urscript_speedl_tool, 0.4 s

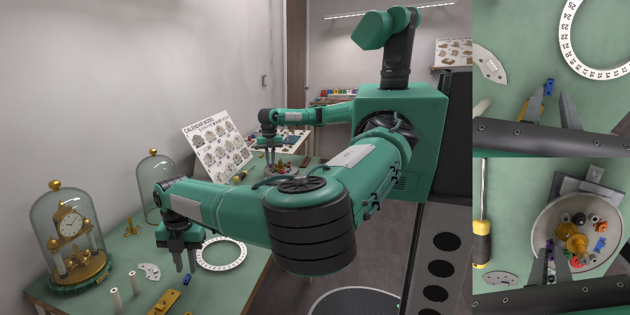R 123 458 1167, 0 99 -12, 100 0 -1, 11. L -161 488 565, 0 100 0, 99 0 -15, 25. Base. Camera 1383, -2 34 94, 100 7 0

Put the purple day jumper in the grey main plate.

speedl(in_tool([-0.002, -0.002, 0.007, 0.00, 0.00, 0.00]), a=5) # right
rq_move(255) # right
speedl(in_tool([0.000, 0.000, 0.000, 0.00, 0.00, 0.00]), a=5) # left
rq_move(197) # left
set_base([0.000, 0.000, 0.000])
